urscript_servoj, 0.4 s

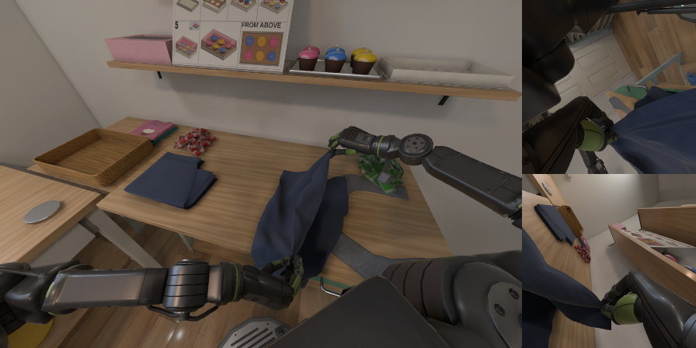R joints 107 109 -110 107 132 -25 -76, 442 -489 1039, 65 -6 -76, 64 58 50, 0, tips 16 40 125, 21 53 126, 4 52 126, -13 47 122, -27 49 110. L joints 70 20 -99 133 -132 27 108, 202 -165 974, 38 -87 -32, 92 30 26, 0, tips 15 -39 125, 21 -53 126, 4 -50 125, -13 -47 122, -27 -49 109. Torso joints 426. Base. Head -26 43. Camera 96 -39 1400, 66 -32 -68, -43 -90 0
servoj([1.8714, 1.8977, -1.9143, 1.8720, 2.2958, -0.4309, -1.3348]) # right
rq_move(255) # right
set_thumb([0.016, 0.040, 0.125]) # right
set_index([0.021, 0.053, 0.126]) # right
set_middle([0.004, 0.052, 0.126]) # right
set_ring([-0.013, 0.047, 0.122]) # right
set_little([-0.027, 0.049, 0.110]) # right
servoj([1.2219, 0.3417, -1.7246, 2.3195, -2.2982, 0.4743, 1.8807]) # left
rq_move(255) # left
set_thumb([0.015, -0.039, 0.125]) # left
set_index([0.021, -0.053, 0.126]) # left
set_middle([0.004, -0.050, 0.125]) # left
set_ring([-0.013, -0.047, 0.122]) # left
set_little([-0.027, -0.049, 0.109]) # left
set_torso([0.426])
set_base([0.000, 0.000, 0.0000])
set_head([-0.4496, 0.7514])

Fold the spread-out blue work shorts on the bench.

servoj([2.0399, 1.9974, -2.1019, 1.8020, 2.4558, -0.5009, -1.6022]) # right
set_thumb([0.020, 0.077, 0.106]) # right
set_index([0.019, 0.031, 0.116]) # right
set_middle([0.005, 0.042, 0.121]) # right
set_ring([-0.013, 0.048, 0.122]) # right
set_little([-0.027, 0.048, 0.110]) # right
servoj([1.2426, 0.2330, -1.7803, 2.2940, -2.3945, 0.5682, 1.8620]) # left
set_thumb([0.020, -0.076, 0.106]) # left
set_index([0.019, -0.030, 0.116]) # left
set_middle([0.005, -0.041, 0.120]) # left
set_little([-0.028, -0.050, 0.109]) # left
set_torso([0.427])
set_base([0.000, 0.000, 0.0001])
set_head([-0.4477, 0.7516])
